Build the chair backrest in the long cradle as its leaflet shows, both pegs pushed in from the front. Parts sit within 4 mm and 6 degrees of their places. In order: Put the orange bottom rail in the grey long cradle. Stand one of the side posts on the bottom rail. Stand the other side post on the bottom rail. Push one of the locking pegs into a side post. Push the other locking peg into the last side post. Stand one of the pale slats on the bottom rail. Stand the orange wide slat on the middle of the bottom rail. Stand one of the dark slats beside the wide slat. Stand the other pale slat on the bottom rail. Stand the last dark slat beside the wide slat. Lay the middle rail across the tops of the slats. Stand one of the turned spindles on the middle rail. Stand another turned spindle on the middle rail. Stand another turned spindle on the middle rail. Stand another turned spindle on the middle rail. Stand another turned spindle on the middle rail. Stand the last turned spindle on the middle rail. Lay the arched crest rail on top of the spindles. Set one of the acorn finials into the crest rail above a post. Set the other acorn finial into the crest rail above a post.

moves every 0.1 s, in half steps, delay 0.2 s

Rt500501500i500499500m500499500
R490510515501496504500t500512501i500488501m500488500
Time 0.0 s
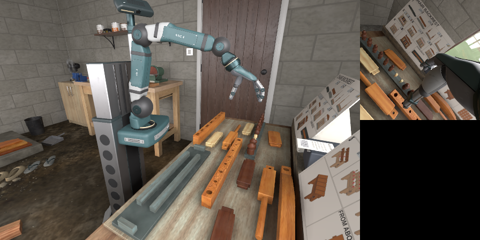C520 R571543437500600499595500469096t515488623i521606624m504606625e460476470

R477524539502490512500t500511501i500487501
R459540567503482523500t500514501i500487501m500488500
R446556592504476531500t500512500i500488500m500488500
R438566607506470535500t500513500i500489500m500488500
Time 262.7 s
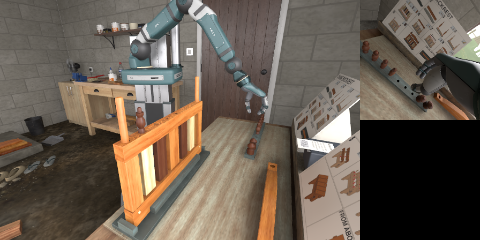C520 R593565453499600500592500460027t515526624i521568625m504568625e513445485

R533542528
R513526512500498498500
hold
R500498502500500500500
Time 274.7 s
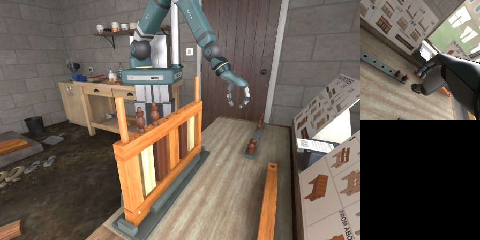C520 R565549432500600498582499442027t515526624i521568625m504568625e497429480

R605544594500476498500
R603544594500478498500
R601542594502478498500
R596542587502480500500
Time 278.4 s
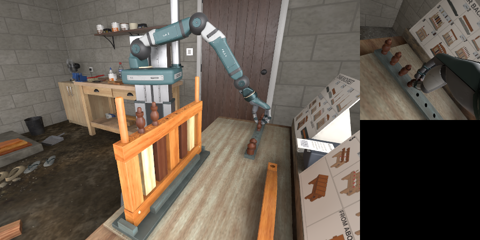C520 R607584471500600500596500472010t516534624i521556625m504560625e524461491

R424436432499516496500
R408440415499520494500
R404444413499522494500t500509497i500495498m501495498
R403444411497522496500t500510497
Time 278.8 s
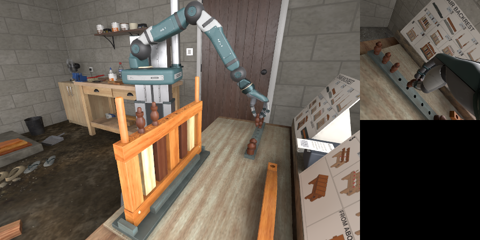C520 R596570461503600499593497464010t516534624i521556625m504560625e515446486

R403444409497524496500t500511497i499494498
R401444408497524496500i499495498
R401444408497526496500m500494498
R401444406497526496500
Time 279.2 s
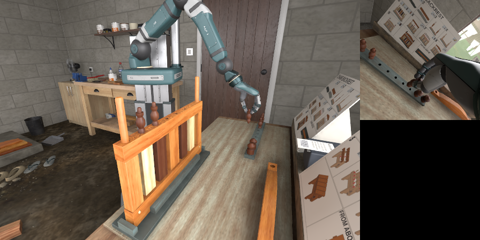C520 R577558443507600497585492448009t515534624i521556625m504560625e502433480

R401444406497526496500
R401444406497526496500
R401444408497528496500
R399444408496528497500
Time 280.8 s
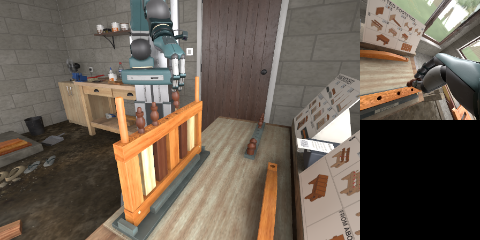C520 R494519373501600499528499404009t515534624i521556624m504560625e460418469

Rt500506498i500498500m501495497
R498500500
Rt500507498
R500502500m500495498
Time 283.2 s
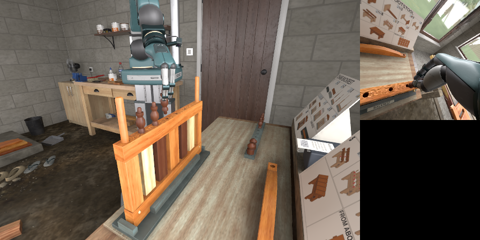C520 R492524371499600497530498405002t516537624i520549623m504558625e461419467

R503508504489490505500
hold
hold
hold
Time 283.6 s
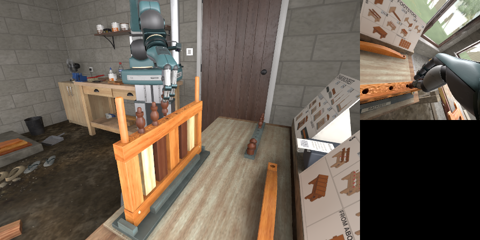C520 R492526371496599490537492407004t515536624i520551624m504558625e461419467

R502500500501504496500
R504500499503506494500
hold
R500500498500502498500
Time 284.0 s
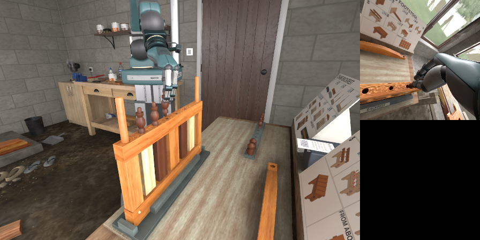C520 R493526371497599490535492407004t515536624i520551624m504557625e461419467

hold
hold
R498502502
R498506502
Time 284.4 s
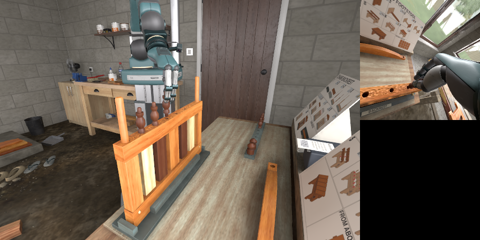C520 R493526371498600491534492406004t515536624i520551624m504557625e461420467

R498514500
R500518500
R500512500
hold
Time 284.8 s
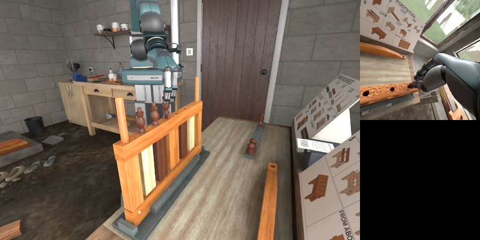C520 R493528371498600491533492406004t515536624i520551624m504557625e461420466

hold
hold
hold
R500508498502498502500
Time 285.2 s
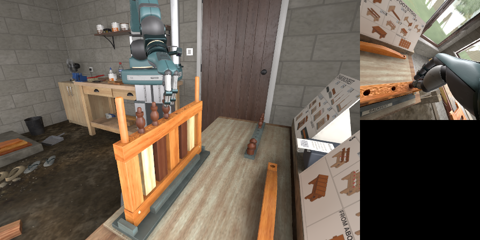C520 R493529371498600491534492406004t515536624i520551624m504557625e461421465

R500512498504498503500t499503500m501497499
R500510498t500501500m500499500
Rt500499500i500501500m500501500
Rt500497500i500504500m500503500
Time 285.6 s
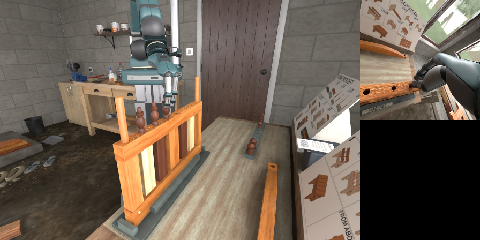C520 R493530371497600492534494406004t515536624i520551624m504558625e462422464

Rt500495499i500506500m500505499
R500502500t500485500i500517501m500514500
Ri500516501m500512500
Rt500492500m500508500
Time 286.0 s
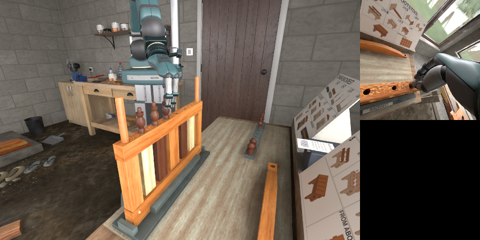C520 R493531371497600492534494406011t515532624i520555624m504561625e462422464

Ri501506500
Rt500501500
hold
hold
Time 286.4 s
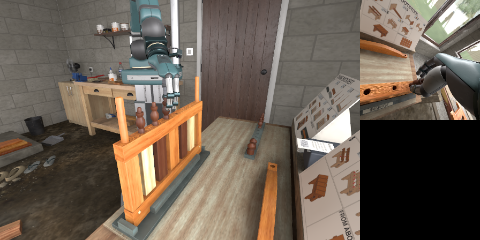C520 R493531371497600492534494406034t515522624i521570625m504572625e462422464

hold
R500472502
R505446507t500503500i500497500m500496500
R525438525502494500500t500504500i500498500m500499500
R549452545506486503500i500497500m500497500
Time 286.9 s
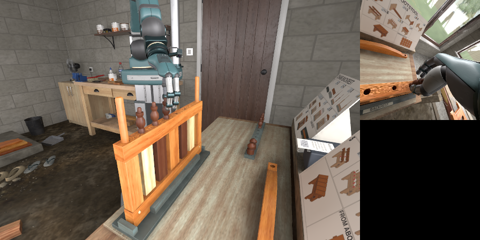C520 R493527371497600492534494406034t515522624i521571625m504572625e461419467

R574488564509480505500t500504500m500499500
R592524581511474508500t500499500i500501500m501500500
R599540588509472507500t500504500i500498500m500499500
R601544588509470507500t499499500i500499500
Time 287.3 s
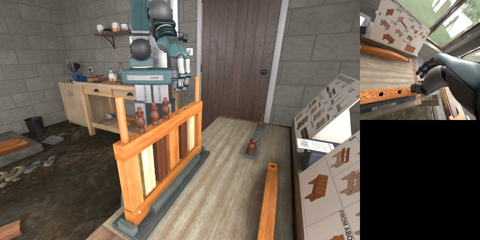C520 R504521382495600497545499411027t516527624i521568625m504569625e465416474

R603542588509470507500i500499500
R605542590509470507500
R605544592507470505500t500499500
R605544594505472505500
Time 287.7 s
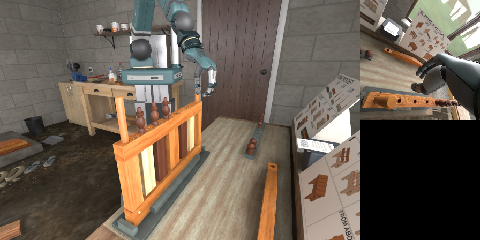C520 R525530400490599501563508423026t515527624i521567625m504568625e474418476

R603544594504474503500
R603542594502474500500
R603542594501476496500
R603542594501478494500
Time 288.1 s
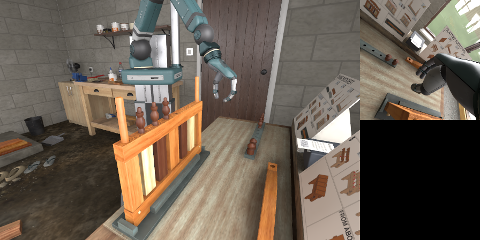C520 R545539419486599502577512438027t515526624i521567625m504568625e485422478

R603542594499478494500
R601542594499480492500
R601542594501480492500
R601542594501480492500
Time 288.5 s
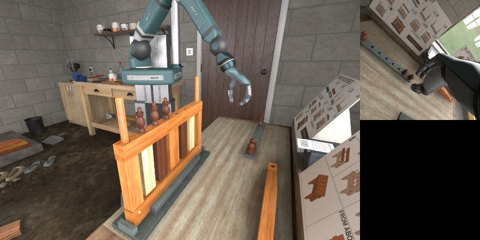C520 R566548438489599500587510452027t515526624i521568625m504568625e497428482

R601542594501482492500
R601542594501482492500
R599544594501484492500
R597544591501484490500
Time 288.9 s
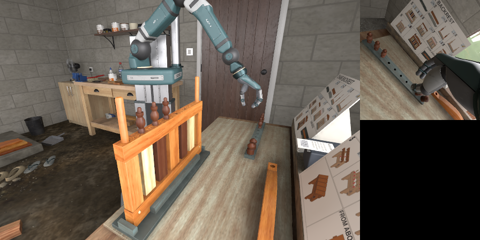C520 R587557457493600499593506465027t515526624i521568625m504568625e510438488

R590542584501486492500
R579542575501488492500
R554544551
R529542526501496496500
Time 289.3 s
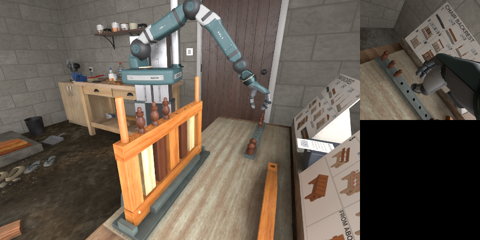C520 R607566475498600499597502476027t515526624i521568625m504568625e521451495

R511526509
hold
hold
hold
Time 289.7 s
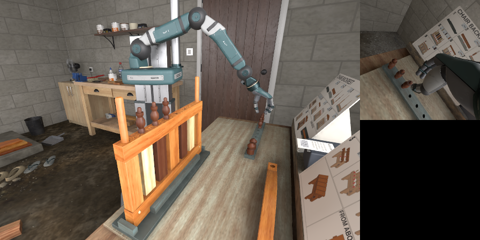C520 R612573480500600500598500478027t515526624i521568625m504568625e524457497

R500522500
R502546500502502500500
R502556500
R500546500
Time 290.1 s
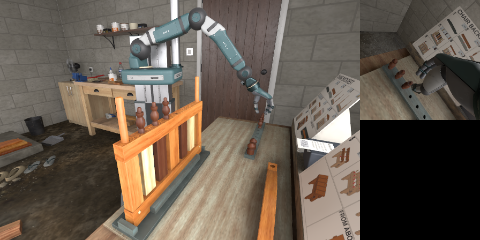C520 R612576480500600500598500478027t515526624i521568625m504568625e525460496

R498526500
hold
R500502500
Rt500504500i500496500m500496500
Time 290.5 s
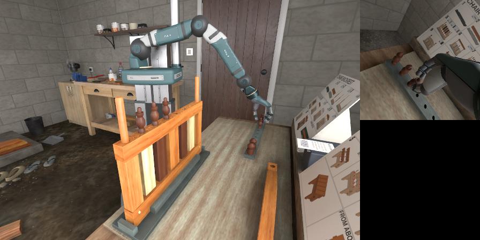C520 R613584481500600500597500477027t515526624i521568625m504568625e527465496

hold
Rt500504500i500496500m500495500
Rt500504500i500496500m500495500
Ri500496500m500495500
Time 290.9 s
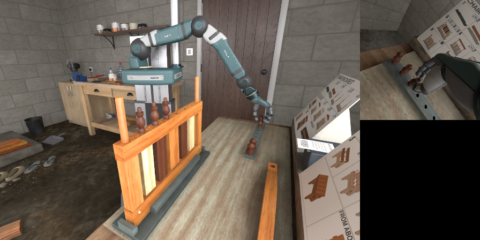C520 R613584481500600500597500477020t515529624i521564625m504565625e527465496

Rt500503500i500496500m500495500
Rt500504500i500496500m500495500
Rt500499500i500496500m500501500
Ri500495500m500501500
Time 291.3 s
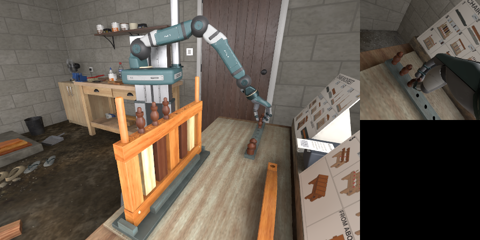C520 R613584481500600500597500477013t515532624i521560625m504560625e527465496

Rt500503499i500499499m500498499
Rt501510498i499497499m500495499
Rt501511498
Ri499497499
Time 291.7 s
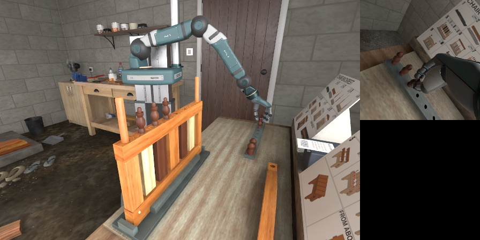C520 R613584481500600500597500477012t515531624i521557625m504559625e527465496

Rt500509497i500495498m501495498
hold
hold
R496470497
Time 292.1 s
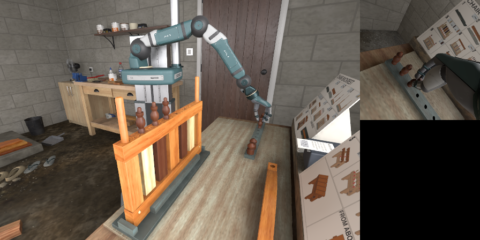C520 R613584481500600500597500477010t516534624i521557625m504559626e527465496

R489440491500502500500
R458430464502512500500
R424438434504520501500
R408442415506526501500
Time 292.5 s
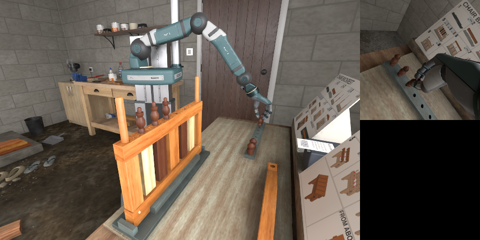C520 R611576479500600500597500476010t516534624i521557625m504559626e523456495

R403446413508528503500t500510497i499495498m500494497
R403446413508530503500t500512497m500493497
R401446410506530503500t500512496i499494498
R401446408506530503500
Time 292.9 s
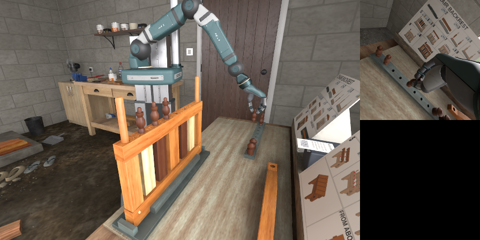C520 R592564462500600505591502458009t516534624i521557625m504559626e512440487

R399446408506532503500
R399446408506534501500t499512496
R399446408506534501500
R399446408506534501500
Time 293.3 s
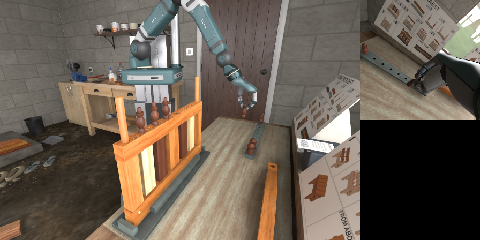C520 R572553444501600509579505439009t516534624i521557625m503559626e498429482

R399446408506534501500
R399446408506534501500
R397446406506534501500
R395446408504534501500
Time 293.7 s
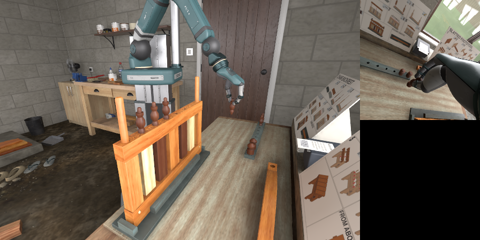C520 R552541426505599513561507421009t516534624i521557625m503559626e484421479

R395448408502532500500
R395450412500526502500
R392450413496522503500
R390450413491514505500
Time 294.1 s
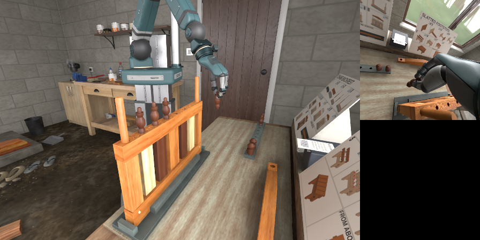C520 R531530408508599514541510409009t516534624i521557625m503559626e472416478

R390454417487508508500
R395464424485502510500
R406476433485500510500t499511497m501492496
R434502453489500509500
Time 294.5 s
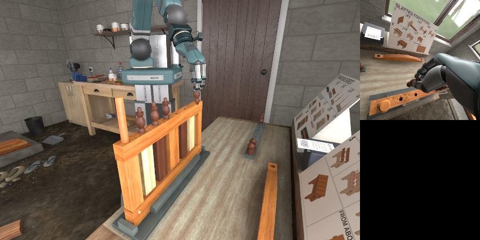C520 R509520391505600507533505406009t516534624i521557625m503559626e463414477

R463524475
R483524490
hold
hold
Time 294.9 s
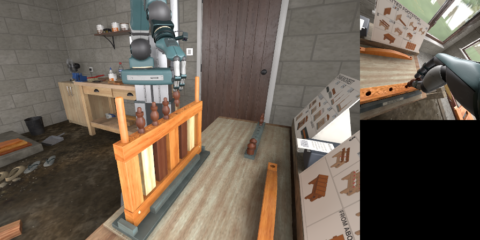C520 R498522383500600501533501405009t515534624i521556625m504559625e461415474

hold
R502510500499494504500
R504518501499488508500
R504514501
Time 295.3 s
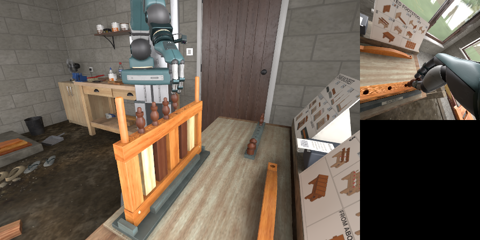C520 R497522382500600500533500406009t515534624i521556625m504559625e461416473

hold
hold
hold
hold
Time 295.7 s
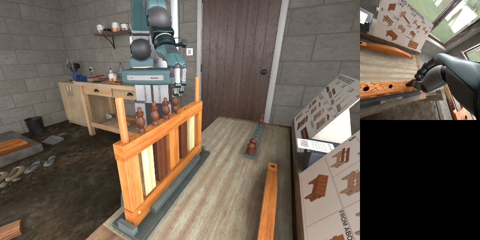C520 R498525382497600500538501407009t515534624i521556625m504559625e462416472

hold
R502502500
R502508500
R500514500
R500512500t499512496i500496498
hold
